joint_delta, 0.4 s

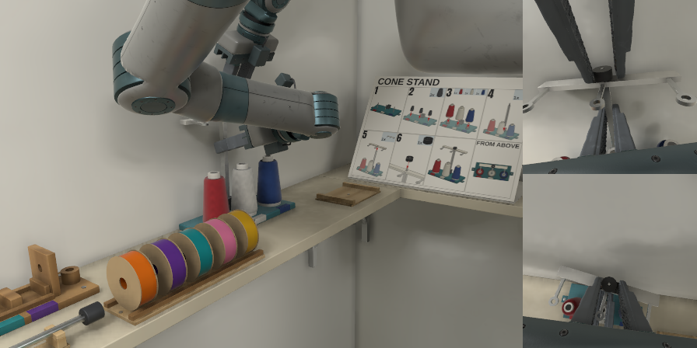R joints 100 25 -115 106 61 -59 81, 693 -68 239, 49 10 -87, 21 -98 0, 32. L joints 63 1 -104 88 -5 -100 108, 699 -63 156, 93 19 -31, 20 -98 -1, 11. Torso joints 819. Base. Camera -198 538 365, 76 -60 -25, -62 -78 -4

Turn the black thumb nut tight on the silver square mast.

R497493506509497487516499 L498500500501496497507489 T501 B500500500
